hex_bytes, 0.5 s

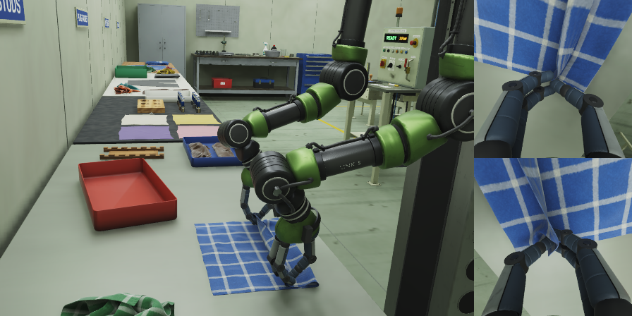R 66 468 1022, -3 100 -4, -100 -3 -5, 0, tips 0 -6 145, 12 3 147, -12 3 148. L 126 468 744, -5 100 6, 93 3 37, 0, tips 0 4 142, 12 -7 145, -12 -1 143. Base. Camera 1316, 1 29 96, 100 -4 0

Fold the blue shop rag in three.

7F67E68258197F47D6FFF8008008008008008008008008007F481681A7F0801810FFF800800800800800800800800800800800800
